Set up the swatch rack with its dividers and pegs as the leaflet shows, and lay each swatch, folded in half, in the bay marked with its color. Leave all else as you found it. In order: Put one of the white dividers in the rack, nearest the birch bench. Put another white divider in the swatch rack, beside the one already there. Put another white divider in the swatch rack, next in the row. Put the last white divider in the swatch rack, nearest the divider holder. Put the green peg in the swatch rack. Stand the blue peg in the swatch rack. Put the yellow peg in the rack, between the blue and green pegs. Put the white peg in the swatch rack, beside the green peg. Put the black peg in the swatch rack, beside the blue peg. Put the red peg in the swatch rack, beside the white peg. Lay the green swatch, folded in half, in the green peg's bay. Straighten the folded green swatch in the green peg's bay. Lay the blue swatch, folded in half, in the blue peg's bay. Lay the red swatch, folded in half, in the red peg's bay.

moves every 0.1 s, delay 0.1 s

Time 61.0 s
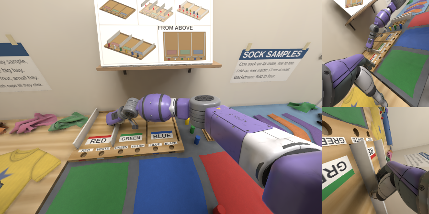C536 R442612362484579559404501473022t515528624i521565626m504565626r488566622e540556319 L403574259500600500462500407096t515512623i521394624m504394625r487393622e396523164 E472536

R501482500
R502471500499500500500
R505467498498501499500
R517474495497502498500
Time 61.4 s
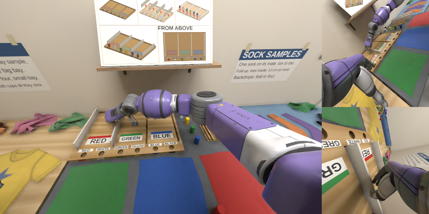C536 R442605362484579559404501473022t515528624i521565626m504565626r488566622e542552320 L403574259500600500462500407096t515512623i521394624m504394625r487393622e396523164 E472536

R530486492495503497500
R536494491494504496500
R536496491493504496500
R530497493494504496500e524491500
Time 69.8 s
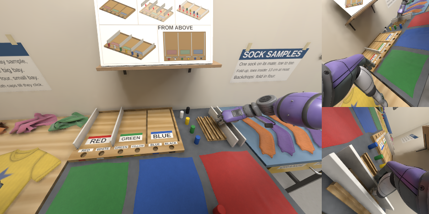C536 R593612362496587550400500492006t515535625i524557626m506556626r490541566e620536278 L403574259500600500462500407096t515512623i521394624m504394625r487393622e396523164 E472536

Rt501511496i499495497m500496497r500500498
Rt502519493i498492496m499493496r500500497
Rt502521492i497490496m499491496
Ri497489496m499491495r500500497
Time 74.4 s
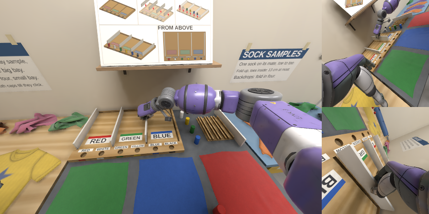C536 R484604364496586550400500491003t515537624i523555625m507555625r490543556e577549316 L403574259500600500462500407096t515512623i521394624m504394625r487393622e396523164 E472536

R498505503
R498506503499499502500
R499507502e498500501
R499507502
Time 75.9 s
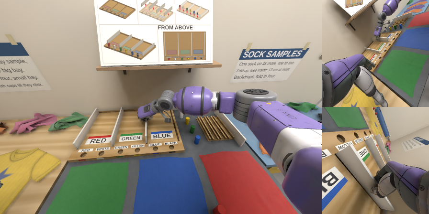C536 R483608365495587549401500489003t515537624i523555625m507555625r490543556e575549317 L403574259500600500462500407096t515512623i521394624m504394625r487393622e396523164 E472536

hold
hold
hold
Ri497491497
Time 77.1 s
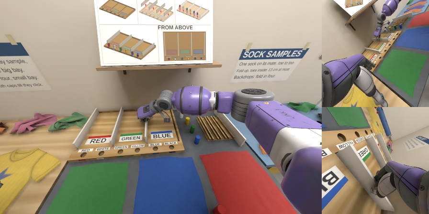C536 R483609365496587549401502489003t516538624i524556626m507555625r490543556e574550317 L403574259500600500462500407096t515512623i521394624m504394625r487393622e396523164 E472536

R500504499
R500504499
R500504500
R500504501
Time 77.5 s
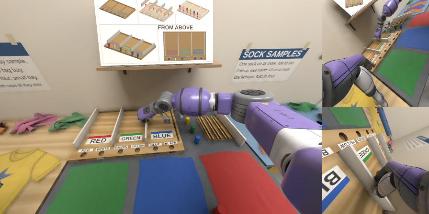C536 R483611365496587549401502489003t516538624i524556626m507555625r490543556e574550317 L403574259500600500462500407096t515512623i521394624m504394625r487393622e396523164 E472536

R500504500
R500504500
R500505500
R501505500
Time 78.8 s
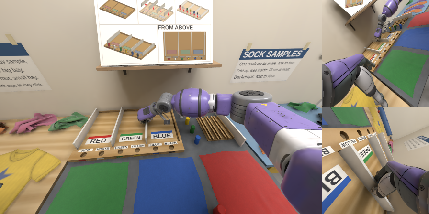C536 R483612365497587549401502489005t516535624i525556626m507556625r490543556e574551317 L403574259500600500462500407096t515512623i521394624m504394625r487393622e396523164 E472536

R500500500t500498500i500503500m500503500
Rt500493500i500508500m500507500r500498504
Rr500497506
Rt500496500i499505500r500497507
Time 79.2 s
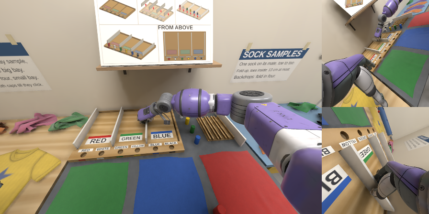C536 R483612365497587549401503489016t516531624i524562626m507562625r490542558e574551317 L403574259500600500462500407096t515512623i521394624m504394625r487393622e396523164 E472536

Rr500499505
Rr500500504
hold
hold
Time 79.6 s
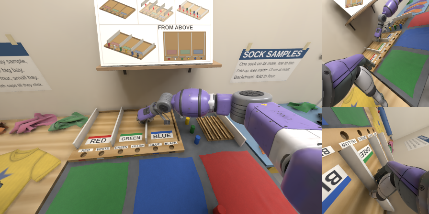C536 R483612365497587549401503489021t516529624i523565626m507564625r490540565e574551317 L403574259500600500462500407096t515512623i521394624m504394625r487393622e396523164 E472536

R500491500m499500500r500500501
R501480500
R503469500
R508465499
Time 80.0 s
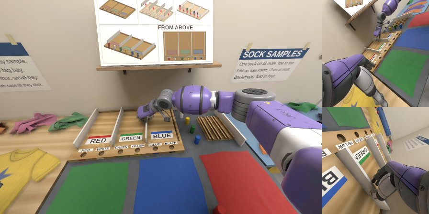C536 R483606365497587549401503489021t516529624i523565626m506564625r490540566e575549317 L403574259500600500462500407096t515512623i521394624m504394625r487393622e396523164 E472536

R522475499e521485494
R537490499500501500500
R544499499
R544501498
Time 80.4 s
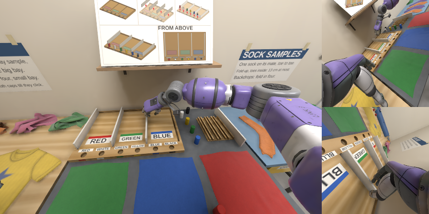C536 R495598365497587550401502490021t516529624i523565626m506564625r490540566e584544314 L403574259500600500462500407096t515512623i521394624m504394625r487393622e396523164 E472536

R544501498
R543500499500500501500
R544500499
R544500499
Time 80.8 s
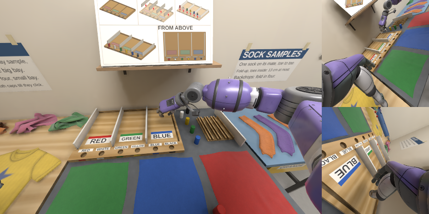C536 R514598364496587550401502490021t516529624i523565626m506564625r490540566e598542305 L403574259500600500462500407096t515512623i521394624m504394625r487393622e396523164 E472536

R544500499500501500500
R543501498
R543500499
R543500499
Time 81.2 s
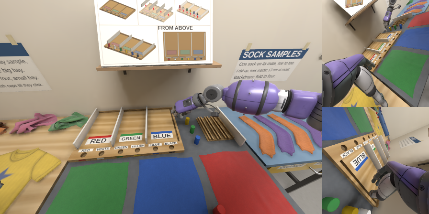C536 R533598363496587550400501491021t516529624i523565626m506564625r490540566e609540295 L403574259500600500462500407096t515512623i521394624m504394625r487393622e396523164 E472536

R544501499
R544501499500501501500
R544500499
R544500499
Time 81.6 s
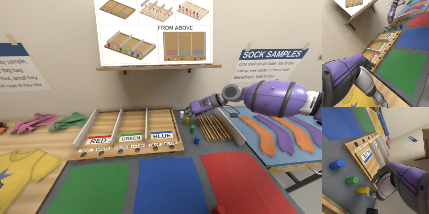C536 R553598363496586550400500492021t516529624i523565626m506564625r490540566e616536285 L403574259500600500462500407096t515512623i521394624m504394625r487393622e396523164 E472536

R544500498
R545501499e509498484
R544502499
R543501500
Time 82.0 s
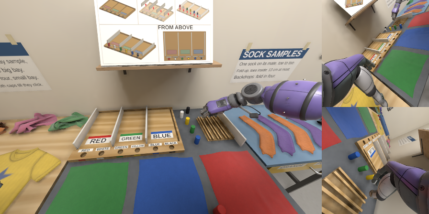C536 R572598362496586550400500491021t516529624i523565626m506564625r490540566e621533278 L403574259500600500462500407096t515512623i521394624m504394625r487393622e396523164 E472536

R544503500500501500500
R543505501
R543506501
R542505501
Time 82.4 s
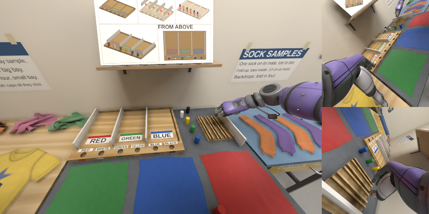C536 R591599362496586550400500492021t516529624i523565626m506564625r490540566e622532274 L403573259500600500462500407096t515512623i521394624m504394625r487393622e396523164 E472536

R534504502
R524503501
R513502500
R504501500
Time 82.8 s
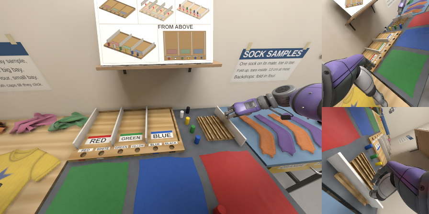C536 R604600362496586550400500492021t516529624i523565626m506564625r490540566e622533275 L403573259500600500462500407096t515512623i521394624m504394625r487393622e396523164 E472536

hold
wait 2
R500501500
R500504500
R499506500
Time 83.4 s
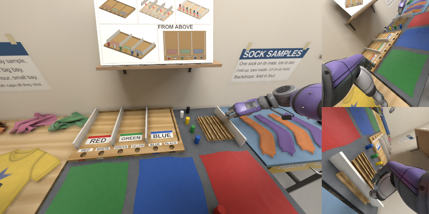C536 R605601362496586550400500492021t516529624i523565626m506564625r490540566e622533275 L403573259500600500462500407096t515512623i521394624m504394625r487393622e396523164 E472536

R499506500
R500505500
R500505500
R500506500
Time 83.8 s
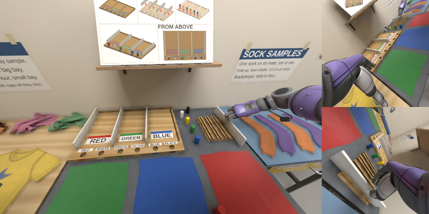C536 R605603362496586550400500492021t516529624i523565626m506564625r490540566e621534276 L403573259500600500462500407096t515512623i521394624m504394625r487393622e396523164 E472536

R500506500
R500505501
R500505501499499500500
R500506500
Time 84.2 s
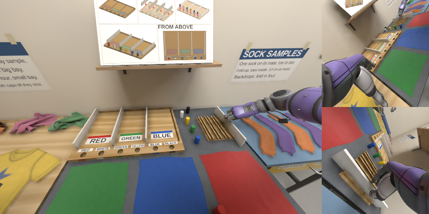C536 R605606363496586550400500492021t516529624i523565626m506564625r490540566e621534277 L403573259500600500462500407096t515512623i521394624m504394625r487393622e396523164 E472536

R499506500500500500500
R500506500
R500506500
R500505500
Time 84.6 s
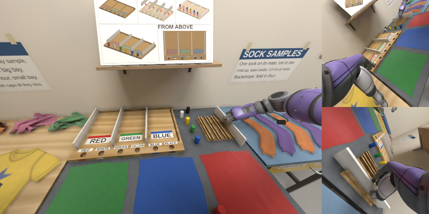C536 R604608363496587550400500492021t516529624i523565626m506564625r490540566e620535279 L403573259500600500462500407096t515512623i521394624m504394625r487393622e396523164 E472536

R500505500
R500506500
R499506500
R499504500
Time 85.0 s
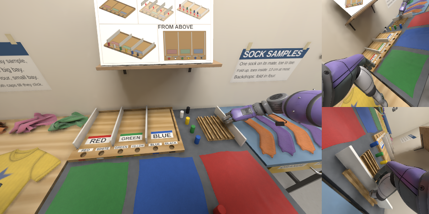C536 R604611363496587550400500492021t516529624i523565626m506564625r490540566e620536280 L403573259500600500462500407096t515512623i521394624m504394625r487393622e396523164 E472536

R500502500
hold
hold
Rt499503500i500495499m500497500
Rt499505500i500493499m500495500
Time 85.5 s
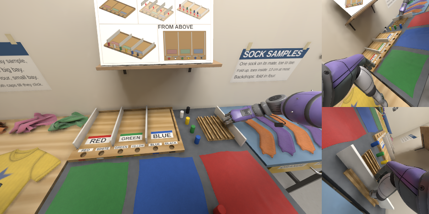C536 R604612363496587550400500492021t516529624i523565626m506564625r490540566e620536280 L403573259500600500462500407096t515512623i521394624m504394625r487393622e396523164 E472536

Rm500495500
Rt500504500i500496500m500495500
Rt500504500i500496500m500495500
Rt500504500i500496500m500495500
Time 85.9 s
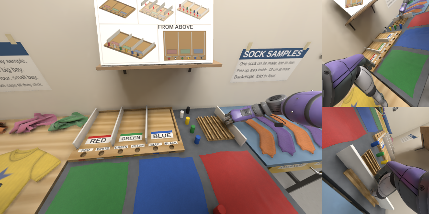C536 R604612363496587550400500492010t515534624i524558625m506559625r490540566e620536280 L403573259500600500462500407096t515512623i521394624m504394625r487393622e396523164 E472536

Rt500504500i500495500m500495500
Rt500502499i500499500m500499499
Rt501510496i499497498m500496497r500500499
Rt502518493i498493496m500493495r500500497
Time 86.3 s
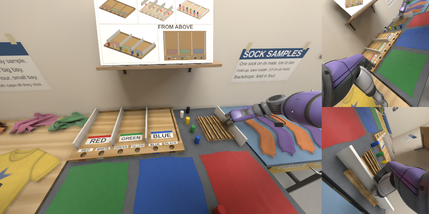C536 R604612363496587550400500492005t515535625i524555626m506555626r490540566e620536280 L403574259500600500462500407096t515512623i521394624m504394625r487393622e396523164 E472536

Rt502522492i498490496m499490495
Rt502520492r500500497
Rr500500497
Rm500490495
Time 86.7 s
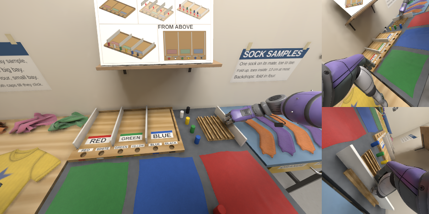C536 R604612363496587550400500492003t515538624i524556625m506555625r490540563e620536280 L403573259500600500462500407096t515512623i521394624m504394625r487393622e396523164 E472536

Rr500500497
R500499500
R500492500t502519493r500501497
R500484500
R500474500
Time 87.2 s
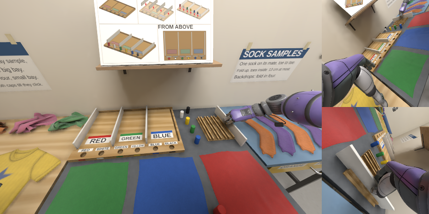C536 R604611363496587550400500492003t515538624i524556625m506555625r490541559e620536279 L403573259500600500462500407096t515512623i521394624m504394625r487393622e396523164 E472536

R499468500r500501498
R492470500
R484477500
R474487500500499499500
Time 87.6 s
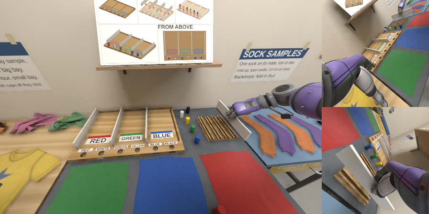C536 R603599363496587550400500492003t515538624i524555625m506555625r490542556e622533275 L403573259500600500462500407096t515512623i521394624m504394625r487393622e396523164 E472536

R467495500
R464500500
R465500499
R464500499500499500500
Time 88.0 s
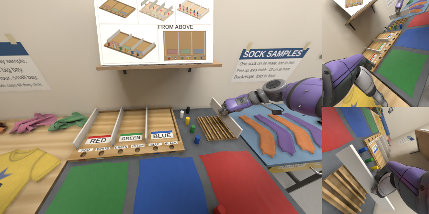C536 R590595363497587550400501491003t515538624i524555625m506555625r490542556e622532274 L403574259500600500462500407096t515512623i521394624m504394625r487393622e396523164 E472536

R464500500
R464500500
R464500499
R464500499500499500500
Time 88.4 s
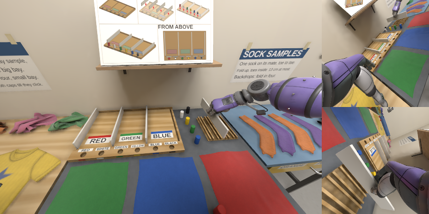C536 R574595363497587549400502490003t515538624i524555625m506555625r490542556e621532277 L403574259500600500462500407096t515512623i521394624m504394625r487393622e396523164 E472536

R465500499
R464500500
R464499500499500500500
R464500500
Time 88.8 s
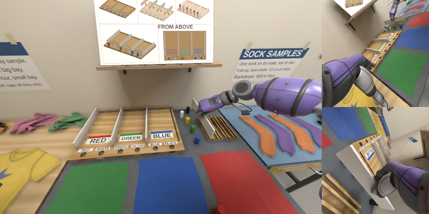C536 R559596362496587549401502489003t515538624i524555625m506555625r490542556e618534282 L403573259500600500462500407096t515512623i521394624m504394625r487393622e396523164 E472536

R465501501500499499500
R465500503e488506518
R464500504e486505520
R464500504e484502521
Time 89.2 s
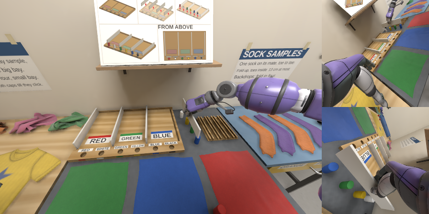C536 R543596363497587549401503489003t515538624i524555625m506555625r490542556e614537290 L403573259500600500462500407096t515512623i521394624m504394625r487393622e396523164 E472536

R465502504e483504520
R471509506e484507517
R479519506
R488519507
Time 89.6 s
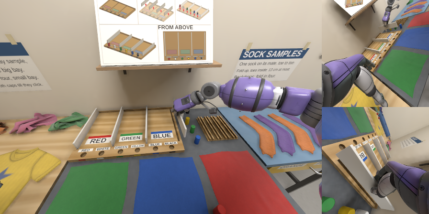C536 R528598365497587549401503489003t515538624i524555625m506555625r490542556e606540298 L403574259500600500462500407096t515512623i521394624m504394625r487393622e396523164 E472536

R495517505
R499510502
hold
hold
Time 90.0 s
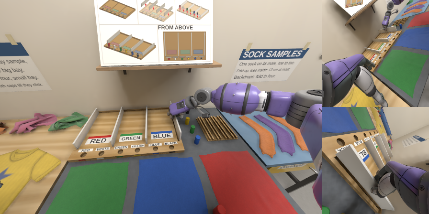C536 R525605367497587549401503489003t515538624i524555625m506555625r490542556e603543301 L403574259500600500462500407096t515512623i521394624m504394625r487393622e396523164 E472536

hold
hold
R500501501500501501500
R500502503500501502500t503519492r500501500
R500504503500501502500
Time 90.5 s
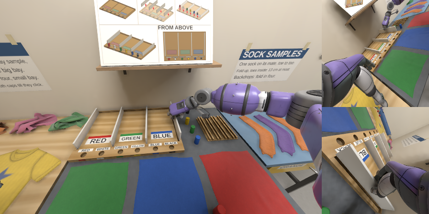C536 R525606368496587549401502489003t515538624i524555625m506555625r490542556e603543301 L403574259500600500462500407096t515512623i521394624m504394625r487393622e396523164 E472536

R500504502500501502500
R500505501
R500505501
R500504501
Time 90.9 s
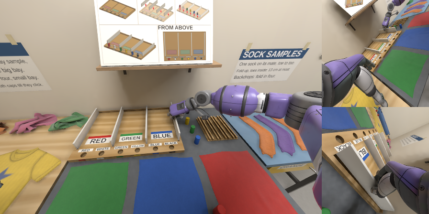C536 R525608369495587549400500490003t515538624i524556625m506555625r490543556e602544301 L403574259500600500462500407096t515512623i521394624m504394625r487393622e396523164 E472536

hold
hold
Rt503518493i497489495
hold
hold
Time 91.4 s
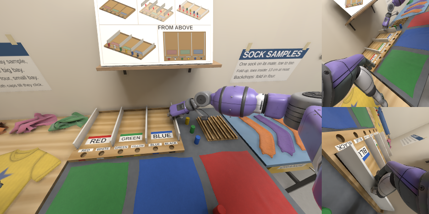C536 R525608369495587549400500490003t515538624i524555625m506555625r490543556e602544302 L403574259500600500462500407096t515512623i521394624m504394625r487393622e396523164 E472536

R500500500500499500500
R500500500500498500500
hold
hold
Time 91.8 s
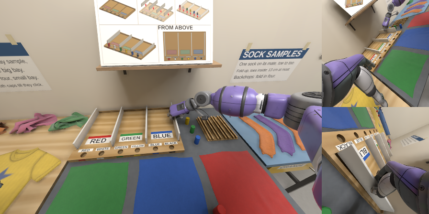C536 R525608369494587549401500489003t515538624i523556625m506555625r490543556e602544302 L403574259500600500462500407096t515512623i521394624m504394625r487393622e396523164 E472536

hold
R500499499
hold
R501499499
hold
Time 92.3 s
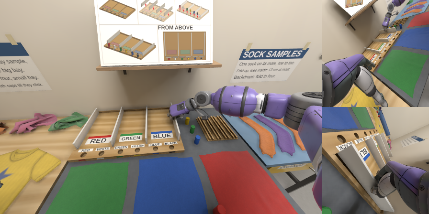C536 R525608369494587549401500489003t515538624i523556625m506555625r490543556e602544302 L403574259500600500462500407096t515512623i521394624m504394625r487393622e396523164 E472536

R500500500
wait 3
Rt502518493i499490496
hold
hold
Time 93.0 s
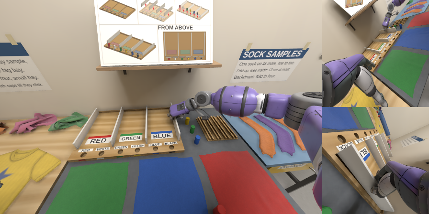C536 R525608369494587549401500489003t515538624i523555625m506555625r490543556e602544302 L403574259500600500462500407096t515512623i521394624m504394625r487393622e396523164 E472536

R500500500501499500500
hold
R500500500500499499500
R500500500500499499500
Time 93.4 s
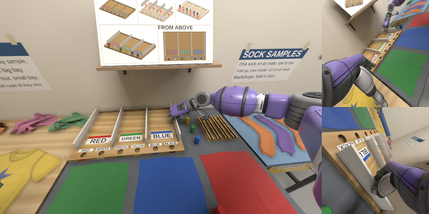C536 R525608369494587549401500488003t515538624i524555625m506555625r490543556e602544301 L403574259500600500462500407096t515512623i521394624m504394625r487393622e396523164 E472536

hold
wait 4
R500500500500500501500
R500500500500501503500
R500500500500501504500
